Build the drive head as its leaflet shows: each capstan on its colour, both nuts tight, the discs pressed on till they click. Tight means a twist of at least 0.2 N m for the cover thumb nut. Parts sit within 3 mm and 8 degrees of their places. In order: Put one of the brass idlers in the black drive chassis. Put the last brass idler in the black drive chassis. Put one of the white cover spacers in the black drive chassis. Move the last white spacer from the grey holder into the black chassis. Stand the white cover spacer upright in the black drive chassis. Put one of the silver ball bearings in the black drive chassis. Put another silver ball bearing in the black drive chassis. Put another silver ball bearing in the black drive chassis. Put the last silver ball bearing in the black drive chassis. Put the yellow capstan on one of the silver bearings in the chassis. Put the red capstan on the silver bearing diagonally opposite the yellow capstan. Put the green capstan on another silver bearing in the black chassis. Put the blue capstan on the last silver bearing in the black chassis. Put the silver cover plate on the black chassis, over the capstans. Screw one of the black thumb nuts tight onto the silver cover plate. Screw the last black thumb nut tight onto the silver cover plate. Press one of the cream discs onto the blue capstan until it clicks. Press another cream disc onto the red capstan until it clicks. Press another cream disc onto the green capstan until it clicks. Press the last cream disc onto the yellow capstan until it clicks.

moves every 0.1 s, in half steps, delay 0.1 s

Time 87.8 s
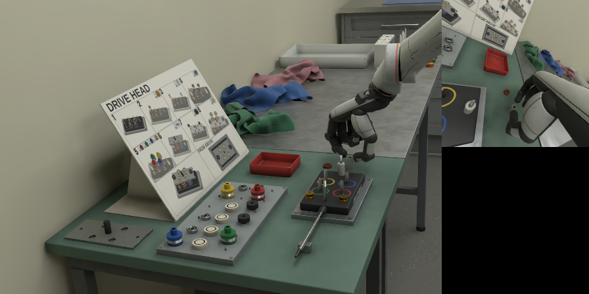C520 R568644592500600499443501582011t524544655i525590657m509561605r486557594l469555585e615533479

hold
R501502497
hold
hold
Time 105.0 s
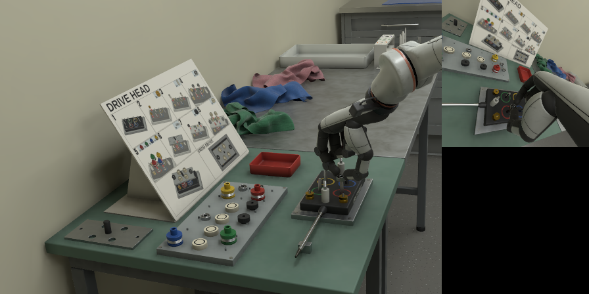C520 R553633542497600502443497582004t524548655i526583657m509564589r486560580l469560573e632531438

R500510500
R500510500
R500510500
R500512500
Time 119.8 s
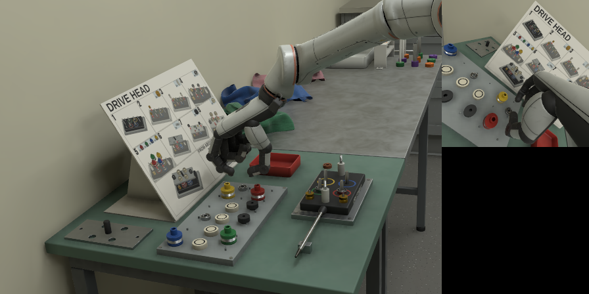C520 R500638567500600500406500535015t524541655i525593657m509561606r486557594l470555585e595539485

R502532499
R502526499
R502516499
hold
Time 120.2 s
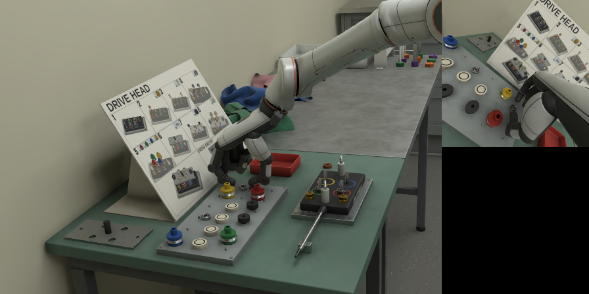C520 R500645567500600500406500535015t524541655i525593657m509561606r486557594l470555585e594540487

hold
hold
Rt500505500i500494500
hold
Ri500494500
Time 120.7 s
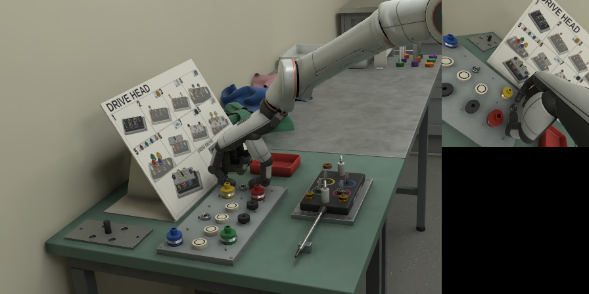C520 R500645567500600500406500535014t524541655i525592657m509561606r486557594l470555585e594540487

Rt500502500i501494499
Ri501494499
Rt500502500i501494500
Rt500503500i500495500
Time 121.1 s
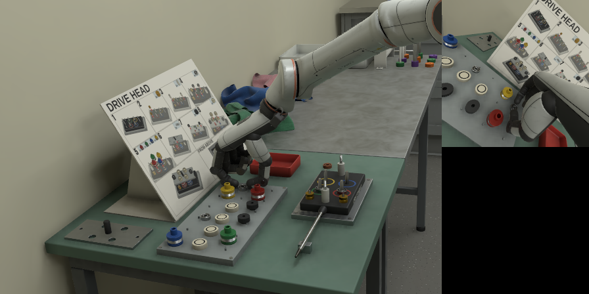C520 R500645567500600500406500535005t524546655i525584657m509561605r486557594l470555585e594540487

Rt500499500i500499500
Rt501503498i501497498m500501499r500500499l500500499
Ri501496497m500500496r500500496l500501497
R502494499t501505498i501495498m500500495l501500496
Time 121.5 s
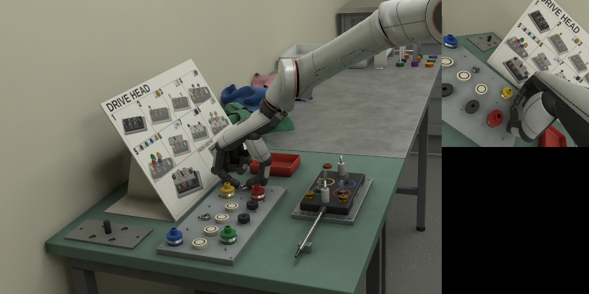C520 R500645567500600500406500535004t524546655i526582657m509561605r486557593l470555584e594540487

R502482499t500506498m500500495r500500496l501501496
R508464497500498500500i500494498m500500496r500501496l500501496
R518448495500496500500t500507497m500500496r500501496l500501497
R538444493500490500500t501507497i501493497m500500496r500501497l500501497
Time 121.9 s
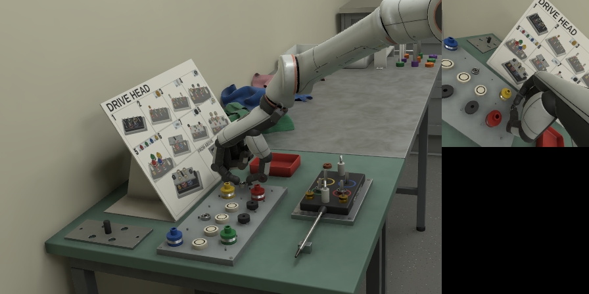C520 R500641567500600500406500534004t524546655i526582657m509562599r486557588l470557579e595540486

R561448488500484500500t501508497i502492496m500500496r500501497l500501497
R584462483500478500500
R598480479497474499500t501509496m500501497r499501497l500501498
R607494478497472499500t501510496i501491495m500501497r499501497l500501498
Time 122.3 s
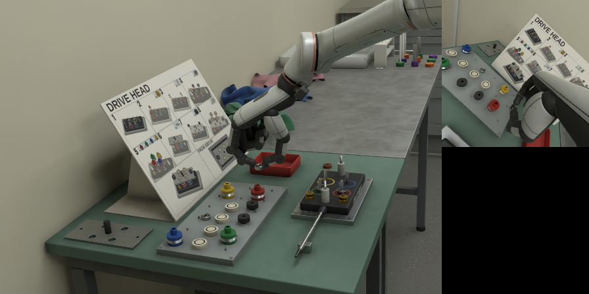C520 R510632565500600501403499526004t524546655i526582658m509562595r486559584l469558576e603535481

R607500478496470498500
R602504478496472498500m500501497r500502498l501501498
R590506481496476498500
R570506484496480498500
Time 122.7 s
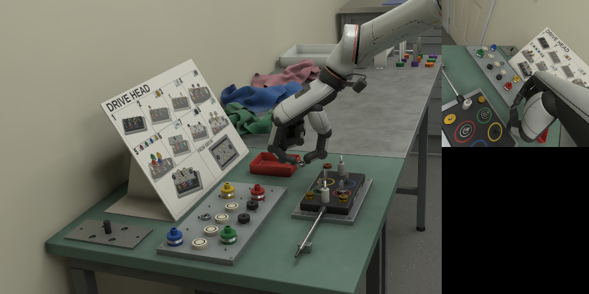C520 R535630561498600502400498503005t525547655i525582657m509563591r486560581l469559574e611532476

R546504490498486497500
R525504494
R510502496
Rt501509496r500501499l500500499
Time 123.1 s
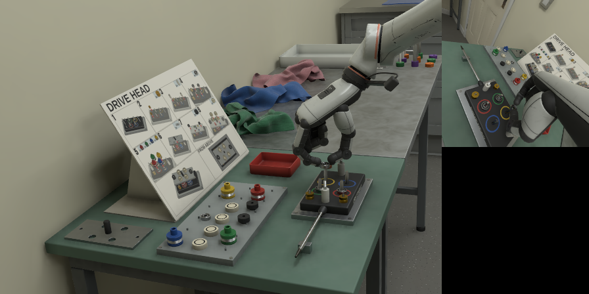C520 R546631558498600501400498492005t525547655i525582657m509564589r486561580l469560573e614532475

R502500499498500497500t500506498i501494497r500501498
Rt500505498i501495497r500500499
Rl500499501
R499498498
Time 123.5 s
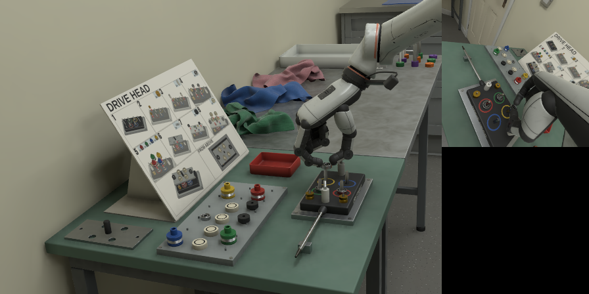C520 R546631558500600500400500492005t524546655i525582657m509564589r486561579l469560572e613532475

Rm500500501r499500501
hold
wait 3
R499500498499500503500
R499502498
